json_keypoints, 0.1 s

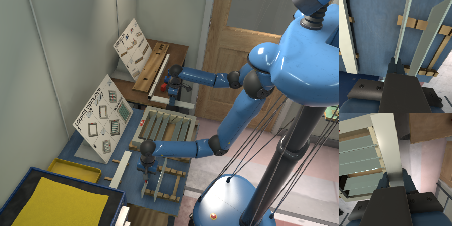R 572 46 132, 1 0 -100, 42 -91 0, 38. L 370 502 57, -1 1 -100, -91 -41 0, 3. Base. Camera -147 1104 1292, 41 -58 -70, -78 -62 6
{"right": {"points": [571.2, 46.2, 251.9, 559.7, 72.9, 131.9, 583.9, 20.1, 131.9]}, "left": {"points": [371.0, 500.4, 177.2, 359.7, 496.8, 57.2, 380.9, 506.4, 57.2]}, "base": [0.0, 0.0, 0.000]}

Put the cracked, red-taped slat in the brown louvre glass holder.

{"right": {"points": [571.0, 46.0, 252.2, 567.5, 55.5, 132.2, 575.8, 37.2, 132.2]}, "left": {"points": [370.5, 500.2, 176.7, 350.7, 492.6, 56.7, 389.3, 510.1, 56.7]}, "base": [-0.1, 0.1, 0.000]}
